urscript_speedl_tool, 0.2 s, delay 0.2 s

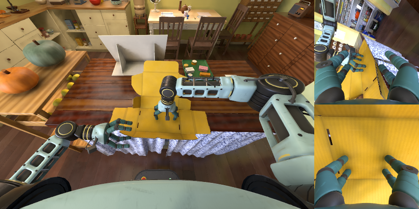R 48 509 299, 0 100 1, -100 0 3, 80, tips 18 -49 131, 19 48 131, -19 46 131, -19 -47 131. L -126 443 164, 97 23 2, -20 89 -41, 80, tips 19 48 131, 19 -48 131, -19 -48 131, -19 38 132. Base. Head -1 54. Camera 1425, 0 80 59, 100 0 0

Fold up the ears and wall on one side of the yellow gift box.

speedl(in_tool([0.000, 0.000, 0.000, 0.00, 0.00, 0.00]), a=5) # right
rq_move(78) # right
set_thumb([0.000, 0.000, 0.000]) # right
set_index([0.000, 0.000, 0.000]) # right
set_middle([0.000, 0.000, 0.000]) # right
set_ring([0.000, 0.000, 0.000]) # right
speedl(in_tool([-0.017, 0.006, -0.006, -0.06, -0.07, -0.05]), a=5) # left
rq_move(72) # left
set_thumb([0.000, 0.000, 0.000]) # left
set_index([0.000, 0.000, 0.000]) # left
set_middle([0.000, 0.000, 0.000]) # left
set_ring([0.000, 0.000, 0.000]) # left
set_base([0.000, 0.000, 0.00])
set_head([0.00, 0.00])
